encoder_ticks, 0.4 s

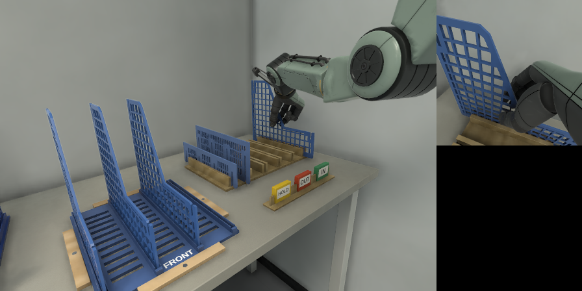R joints 20 31 64 -32 -58 84, 759 -327 113, 47 -2 -88, 5 -100 5, 17, tips 19 37 149, 31 73 150, 8 73 150, -13 48 80. Torso joints 675. Camera 134 346 325, 80 -52 -31, -56 -83 -5
2276,2401,2771,1687,1389,3007,17,19,37,149,31,73,150,8,73,150,-13,48,80,675

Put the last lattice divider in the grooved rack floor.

2274,2405,2757,1681,1398,3017,0,19,45,149,31,64,150,8,63,150,-13,48,79,675
